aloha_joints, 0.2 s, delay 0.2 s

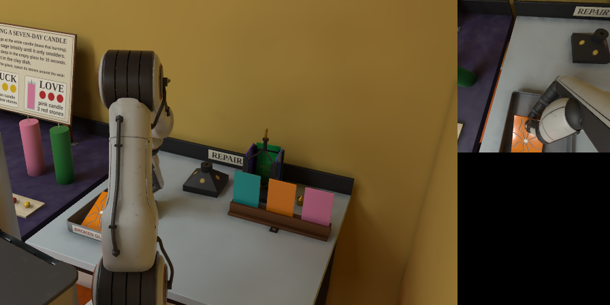R joints -34 15 113 11 47 21, 434 396 924, -54 44 -72, 79 -2 -61, 0, tips 23 57 176, 23 78 178, 9 64 89, -14 61 80, -31 59 73. Torso joints 488. Base. Camera -410 -451 1667, 77 44 -45, 51 -86 4
[-0.585, 0.267, 1.966, 0.196, 0.825, 0.375, 0.00, 0.023, 0.057, 0.176, 0.023, 0.078, 0.178, 0.009, 0.064, 0.089, -0.014, 0.061, 0.080, -0.031, 0.059, 0.073, 0.488, 0.000, 0.000, 0.000]

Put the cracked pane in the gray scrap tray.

[-0.588, 0.265, 1.975, 0.199, 0.805, 0.382, 0.00, 0.024, 0.066, 0.173, 0.025, 0.065, 0.174, 0.009, 0.064, 0.089, -0.015, 0.061, 0.079, -0.031, 0.059, 0.073, 0.488, 0.000, 0.000, 0.000]
